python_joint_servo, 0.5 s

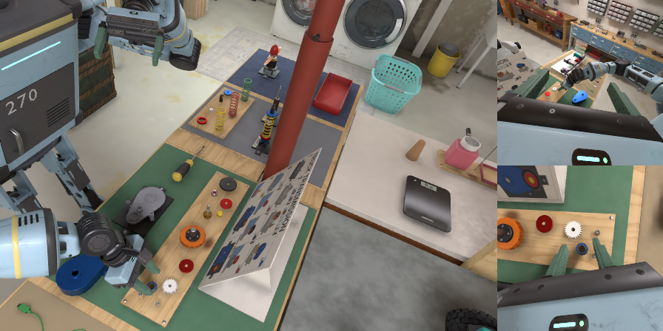R joints 86 44 -91 92 -124 52 42, 593 -222 54, 50 15 -85, 29 -96 0, 46. L joints 83 30 -30 131 -105 73 25, 382 27 480, 41 -87 -29, -90 -43 0, 110. Torso joints 497. Base. Camera 841 -521 884, -17 68 -71, 91 39 16
right.servo_j([1.498, 0.763, -1.591, 1.598, -2.156, 0.916, 0.729])
right.gripper.move(0.046)
left.servo_j([1.443, 0.517, -0.517, 2.283, -1.825, 1.276, 0.436])
left.gripper.move(0.110)
torso.move(0.497)
base.move(0.000, 0.000, 0.000)

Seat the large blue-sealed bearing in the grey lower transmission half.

right.servo_j([1.499, 0.755, -1.621, 1.585, -2.167, 0.888, 0.744])
left.servo_j([1.442, 0.517, -0.517, 2.283, -1.825, 1.275, 0.435])
